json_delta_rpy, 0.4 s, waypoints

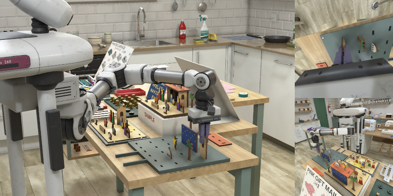R 709 -146 933, 0 0 -100, -97 25 0, 5. Base. Camera -355 -1253 1483, 57 78 -25, 81 -59 -1

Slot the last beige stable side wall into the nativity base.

{"arm": {"position": {"x": -5.8, "y": 10.8, "z": 53.9}, "rotation": {"roll": -0.1, "pitch": 0.0, "yaw": 0.5}, "grip": 0.00}, "base": {"forward": 0.1, "left": -0.1, "turn_left": 0.0}}
